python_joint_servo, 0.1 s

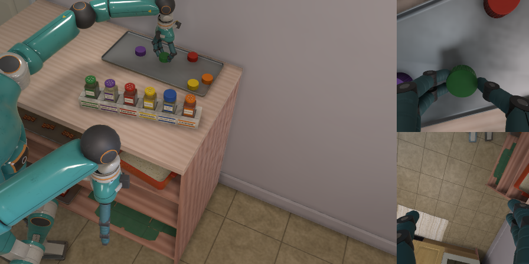R joints 158 72 -105 80 -56 105 128, 510 -252 1150, 0 0 -100, 0 100 0, 126, tips 0 -75 146, 12 74 147, -12 74 147. L joints 103 88 -73 54 -81 94 -52, 542 585 932, 0 1 -100, 74 -68 0, 36, tips 0 27 145, 12 -26 147, -12 -27 146. Torso joints 385. Base. Camera 666 -685 1947, 3 65 -76, 100 5 8
right.servo_j([2.758, 1.250, -1.837, 1.390, -0.971, 1.828, 2.241])
right.gripper.move(0.126)
right.move_thumb(0.000, -0.075, 0.146)
right.move_index(0.012, 0.074, 0.147)
right.move_middle(-0.012, 0.074, 0.147)
left.servo_j([1.800, 1.543, -1.281, 0.946, -1.417, 1.646, -0.904])
left.gripper.move(0.036)
left.move_thumb(0.000, 0.027, 0.145)
left.move_index(0.012, -0.026, 0.147)
left.move_middle(-0.012, -0.027, 0.146)
torso.move(0.385)
base.move(0.000, 0.000, 0.000)

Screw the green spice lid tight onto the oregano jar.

left.servo_j([1.814, 1.680, -1.277, 1.229, -1.369, 1.654, -0.418])
left.gripper.move(0.021)
left.move_thumb(0.000, 0.009, 0.139)
left.move_index(0.012, -0.012, 0.143)
left.move_middle(-0.012, -0.012, 0.142)
